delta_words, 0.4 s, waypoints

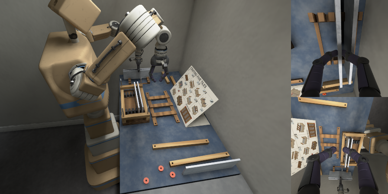R 77 428 612, 0 100 0, -98 0 -17, 15, tips 0 -16 146, 0 16 147. L -57 708 1165, -2 99 10, -14 -10 98, 3, tips 0 11 145, 0 -9 146. Base. Camera 821, 1 68 74, 100 -2 0

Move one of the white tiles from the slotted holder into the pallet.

R left 1 tipaway 0 close 1i500500500 L up 166 tipaway 0 close 3t500474484i500536476 B500500500
